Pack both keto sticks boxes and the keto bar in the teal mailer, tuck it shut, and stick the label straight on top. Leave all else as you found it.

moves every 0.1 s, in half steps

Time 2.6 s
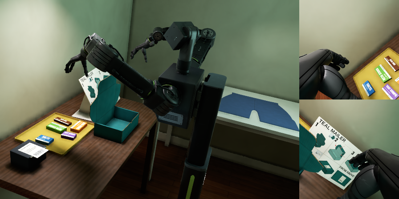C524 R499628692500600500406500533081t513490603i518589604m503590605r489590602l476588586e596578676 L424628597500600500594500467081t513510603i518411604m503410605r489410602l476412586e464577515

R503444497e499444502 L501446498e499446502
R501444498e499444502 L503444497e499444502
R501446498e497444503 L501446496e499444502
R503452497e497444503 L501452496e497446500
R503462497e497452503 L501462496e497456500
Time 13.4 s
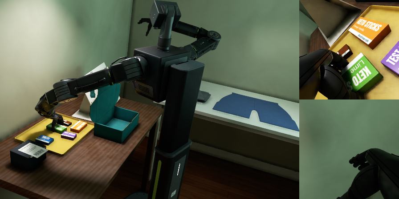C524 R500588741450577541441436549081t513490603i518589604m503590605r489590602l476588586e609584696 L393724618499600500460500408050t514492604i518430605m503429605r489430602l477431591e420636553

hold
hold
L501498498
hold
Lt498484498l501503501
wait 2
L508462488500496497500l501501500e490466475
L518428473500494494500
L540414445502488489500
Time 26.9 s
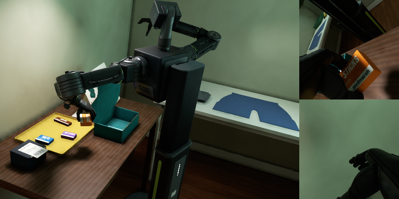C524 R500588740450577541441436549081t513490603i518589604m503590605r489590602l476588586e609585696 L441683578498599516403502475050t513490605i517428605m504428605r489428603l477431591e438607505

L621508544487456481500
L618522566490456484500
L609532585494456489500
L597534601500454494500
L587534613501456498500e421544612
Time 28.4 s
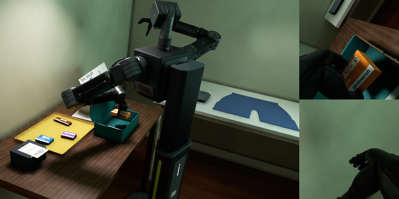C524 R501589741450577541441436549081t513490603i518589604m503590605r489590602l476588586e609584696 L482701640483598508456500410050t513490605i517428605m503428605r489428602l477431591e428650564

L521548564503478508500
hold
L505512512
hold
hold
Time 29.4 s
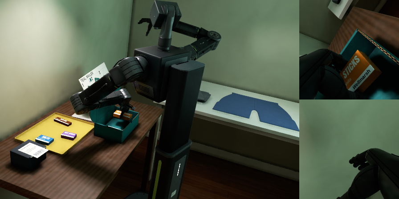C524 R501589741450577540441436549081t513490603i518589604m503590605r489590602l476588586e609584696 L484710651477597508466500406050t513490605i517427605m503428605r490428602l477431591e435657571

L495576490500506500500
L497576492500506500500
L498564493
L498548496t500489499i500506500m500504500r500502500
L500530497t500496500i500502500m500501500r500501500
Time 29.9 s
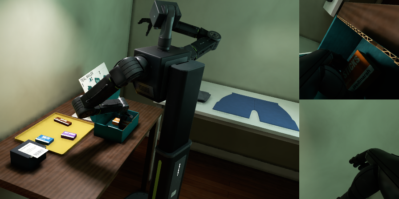C524 R501589741450577540441436549081t513490603i518589604m503590605r489590602l476588586e609584696 L484723650478597509463500407050t513490605i517427605m503428605r490428602l477432591e438661569

Lt500501500i500499500m500499500r500499500
Lt500501500i500498500m500499500r500498500l500498500
Lt500501500i500498500m500498500r500498500l500497500
Lt500502500i500498500m500497500r500497500l500497500
Lt500507500i500495500m500494500r500494500l500494500
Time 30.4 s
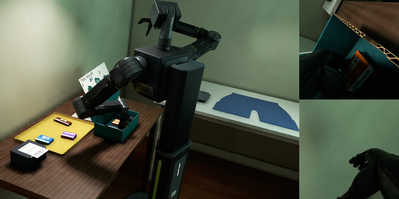C524 R501589741450577540441436549081t513490603i518589604m503590605r489590602l476588586e609584696 L484724650478597509463500407057t513494605i517424605m503424605r490425602l477428591e439661569

Lt500507500m500496500r500495500l501493499
Lt499505500i500498500l501496499
Lm501500500l500497499
hold
L500500497
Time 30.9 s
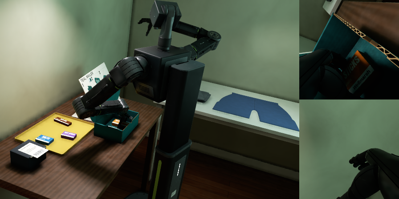C524 R501589741450577540441436549081t513490603i518589604m503590605r489590602l476588586e609585696 L484724650478597509463500407066t513500605i517421606m503421605r490421602l477421590e439661569

hold
hold
hold
L500458497t500498500i500502500m500503500r500504500l500502501e483482507
L500416497t500496500i500504500m500505500r500506500l500504502e470470511
L498378499t500496500i500504500m500505500l500505502e458456514
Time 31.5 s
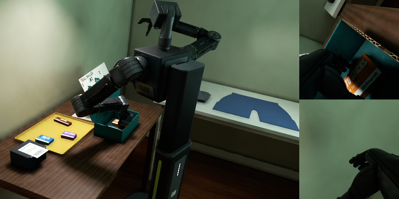C524 R501589741450577540441436549081t513490603i518589604m503590605r489590602l476588586e609584696 L484717650478597509463500407060t513497605i517424606m504425605r490425602l477423591e437659569

L497362497500502500500t500496500i500504500m500504500r500504500l500504501
L494352498t500499500i500499500m499500500
L490350496498502499500t500496500i500502500m500501500
L490348496497502500500t500499500m500501500
L488348495497504500500t500497500i500501500e456424538
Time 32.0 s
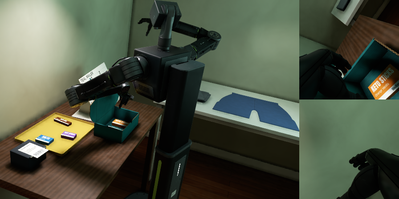C524 R501589741450577540441436549081t513490603i518589604m503590605r489590602l476588586e609584696 L482689650478597509463500407054t513494605i517427606m503428605r490428602l477426592e429649572

L487348497497504500500t500491500i500504500m500504500e447394549
L486348495496504499500t500499500i501500500m500501500e438358552
L483348495497504497500t500502500i500501500e441330544
L476350495e449314525
L466352494498504499500m500499500e460330494
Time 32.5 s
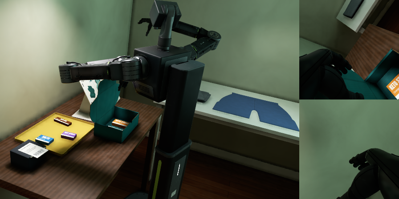C524 R501589741450577540441436549081t513490603i518589604m503590605r489590602l476588586e609584696 L479662650479597509460500408051t513492605i517428606m503429605r490428602l477426592e418623581

L453358490500506497500e472356465
L430376489501508496500e475400428
L406398486504508495500e480440398
L378434484505510494500e489482382
L363468481507508495500
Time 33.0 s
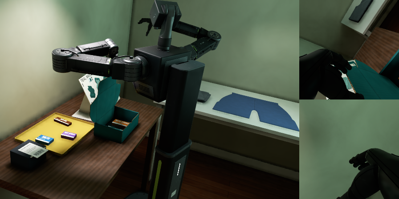C524 R501588741450577540441436549081t513490603i518589604m503590605r489590602l476588586e609584696 L465640649482598510456501410052t513493605i517429606m503428605r490428602l477426592e413604567

L355498474505506497500
L356516470
L368542469502500504500
L379568471499498507500
L394594476
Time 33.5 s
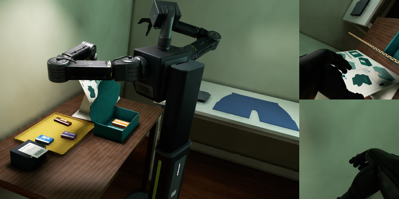C524 R501588741450577540441436549081t513490603i518589604m503590605r489590602l476588586e609584696 L436646644482598513454503412052t513493605i517429606m503428605r490428602l477426592e414609547

L404610479498496506500
L412618482
L418624484
L421626487e507538498
L424628489500498503500
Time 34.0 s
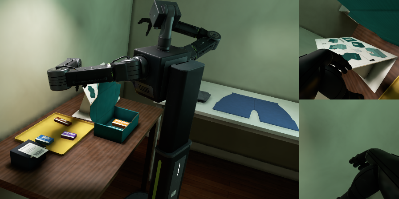C524 R500588741450577540441436549081t513490603i518589604m503590605r489590602l476588586e609584696 L418669641481597512455502411052t513493605i517429606m503428605r490428602l477426592e416617543

L426628491
L429630491499498504500
L429630491
L429630491
L430632492
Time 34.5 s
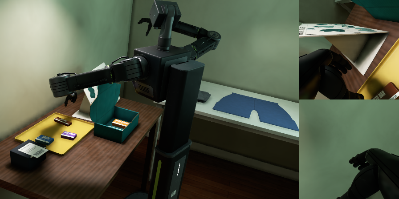C524 R500588741450577541441436549081t513490603i518589604m503590605r489590602l476588586e609584696 L403695640480597511455501411052t513493605i517429606m503428605r490428602l477426592e418627547

L434624493
L454592495
L476552497
hold
hold
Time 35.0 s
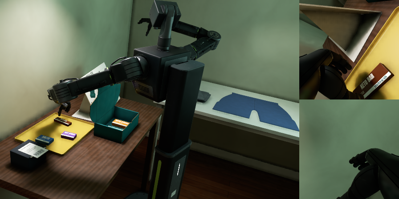C524 R500588741450577541441436549081t513490603i518589604m503590605r489590602l476588586e609584696 L396709639479597511455500410052t513493605i517429606m503428605r490428602l477426592e420636553

hold
L500498500502500501500
hold
hold
L500534500e504514517
L502566501
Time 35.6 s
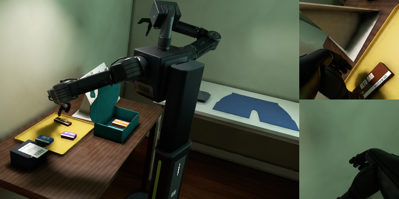C524 R501588741450577541441436549081t513490603i518589604m503590605r489590602l476588586e609584696 L396712639479597511455501411052t513493605i517429606m503428605r490428602l477426592e420636553

L502586501
L501582498
L501556498499498502500
hold
hold
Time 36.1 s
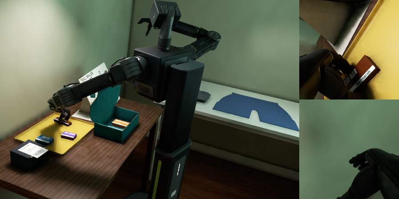C524 R500588741450577541441436549081t513490603i518589604m503590605r489590602l476588586e609585696 L396724639478597511456500410052t513493605i517429606m503428605r490428602l477426592e424644559

Lt500498500i500502500m500503500r500503500l500502500
Lt500493500i500508500m500509500r500509500l500508500
Lt500489500i500511500m500512500r500512500l500511500
Lt500489500i500511500m500507500r500507500l500510500
Lt500496500i501506500m500505500r500505500l500504500
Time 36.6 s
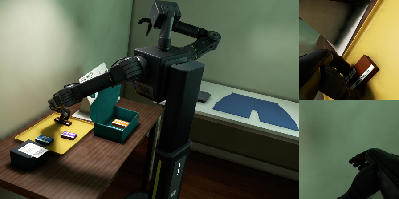C524 R501588741450577541441436549081t513490603i518589604m503590605r489590602l476588586e609585696 L396724640478597511456500410032t513483605i517439606m503439606r490439602l477438592e424644559

Lt500501500i501501500m500501500r500504500l500503500
Lt500495499i500503499m500503499r500506500l500504500
Lt501488497i500506499m500503499r500504500
Lt501485496i500508498m500504498r500502499
Lr500503499
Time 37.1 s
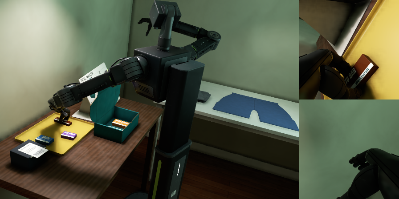C524 R501588741450577541441436549081t513490603i518589604m503590605r489590602l476588586e609585696 L396724639478597511456500410030t514483604i518440605m503440605r489441602l477442592e424644559

Lt500485497i500509498m500505499l500503500
hold
Lt499485497
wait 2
L504460498502502501500
L511418499504504501500
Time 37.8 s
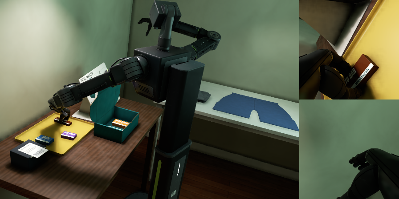C524 R501588741450577541441436549081t513490603i518589604m503590605r489590602l476588586e609585696 L396724639478597511456500410029t513483604i518441605m503441605r489442602l477445592e424643559

L523382501510506504500e472434444
L537366500513508506500
L547360501517510507500
L554360502519512509500
L557360505520512507500
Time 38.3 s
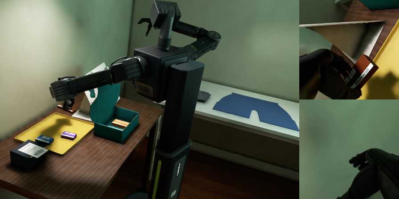C524 R500588741450577541441436549081t513490603i518589604m503590605r489590602l476588586e609585696 L401701640475595519452504412029t513483604i518441605m503441605r489442602l477445592e419630546

L557360505520512507500
L560360505520512507500
L560360505520512507500e500450457
L564362506519512506500e499452467
L567364508517510505500
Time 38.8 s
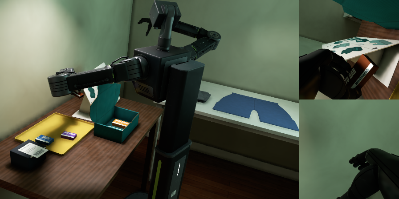C524 R500588741450577541441436549081t513490603i518589604m503590605r489590602l476588586e609585696 L413671642471589534444514418029t513483604i518441605m503441605r489442602l477445592e419620537

L575368512516508500500
L579372513513506498500
L586376517509504492500
L594382521506500490500t498485497r501503499
L602392526500496484500
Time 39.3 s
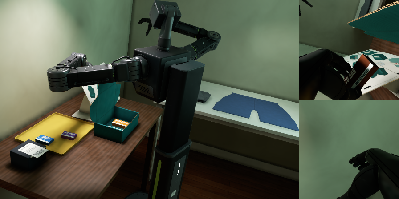C524 R500588741450577541441436549081t513490603i518589604m503590605r489590602l476588586e609585696 L426649645473587542442520421029t513483604i518441605m503441605r489442602l477445592e418614536

L610404530496492478500
L617418531491492471500e476472572
L625432527491496468500
L633446521491504468500
L640464511492512467500
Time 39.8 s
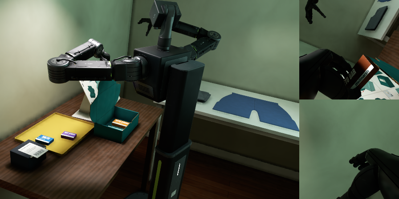C524 R500589741450577540441436549081t513490603i518589604m503590605r489590602l476588586e609584696 L452631651488592537449527418030t512483605i518441605m503441605r490442602l477445592e414609550

L640484501496524468500
L637506489501532469500
L625538485503532476500t501484497r500502500
L611570483500526482500
L587602486495514493500
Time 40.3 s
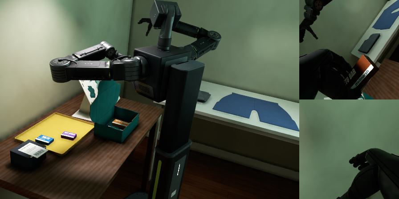C524 R501588741450577541441436549081t513490603i518589604m503590605r489590602l476588586e609584696 L476632651510593536442535426029t512483605i518441605m503441605r490441602l477445592e414615561

L566622489492502501500
L543636493488490511500
L527642494485482514500e529586525
L513644498484476518500
L503646500483474522500
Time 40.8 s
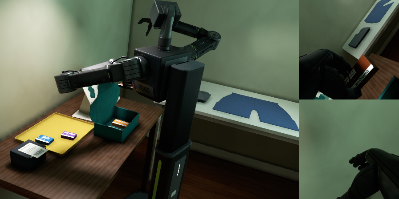C524 R501589741450577540441436549081t513490603i518589604m503590605r489590602l476588586e609584696 L487657650507595529443528423029t512483605i518441605m503441605r490441602l477445592e418632567

L499646502482470524500
L496648502483470525500
L495648503483470525500r500503499
L495648503483470525500
L494644500484474521500e555568513
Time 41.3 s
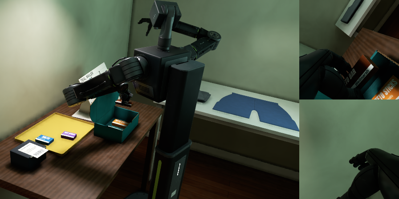C524 R501588741450577541441436549081t513490603i518589604m503590605r489590602l476588586e609585696 L485689651486598516458509410029t512483605i518441605m503441605r489442602l477445592e428649570

L496636499487480518500e550558509
L497598497492486512500e534538506
L497556497e521522503
hold
hold
